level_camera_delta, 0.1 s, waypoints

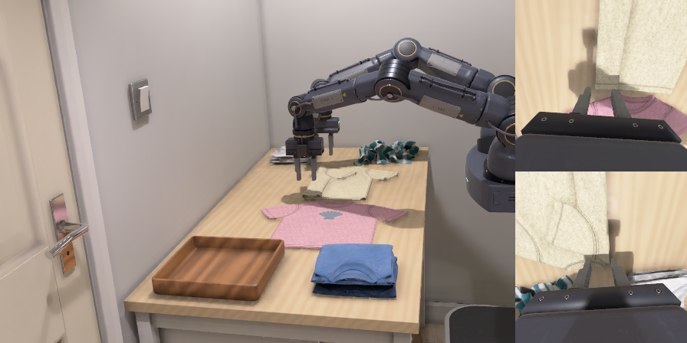R 193 563 2075, 0 100 0, -96 0 27, 37. L 108 562 1798, 0 100 -1, 96 0 -28, 37. Base. Camera 634, -2 28 96, 100 8 0

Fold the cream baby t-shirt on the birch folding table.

R539492478499500500497 L529492491501500499497 B500500500
